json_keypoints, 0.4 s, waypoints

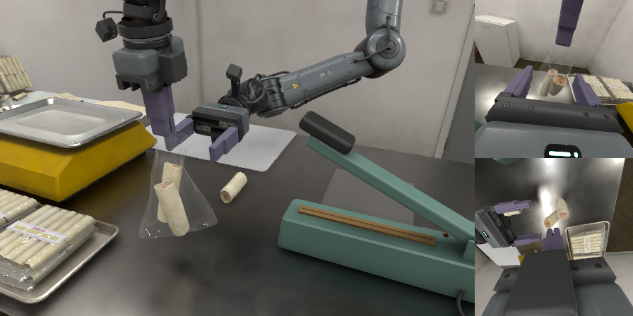R 573 -233 240, -12 5 -99, 89 -44 -14, 2. L 522 -196 185, 87 -47 -15, -47 -88 0, 80. Base. Camera 1082 -123 433, -90 0 -43, 0 100 1
{"right": {"points": [587.6, -239.2, 358.8, 563.1, -227.8, 241.4, 582.3, -237.4, 238.5]}, "left": {"points": [417.0, -140.4, 202.5, 498.1, -240.5, 184.8, 545.3, -152.4, 184.9]}, "base": [0.0, 0.0, 0.000]}

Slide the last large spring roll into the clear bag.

{"right": {"points": [587.8, -239.3, 359.2, 564.0, -228.3, 241.7, 581.8, -237.1, 239.0]}, "left": {"points": [431.8, -148.4, 203.1, 512.9, -248.5, 185.7, 560.0, -160.4, 185.8]}, "base": [0.0, 0.0, 0.001]}
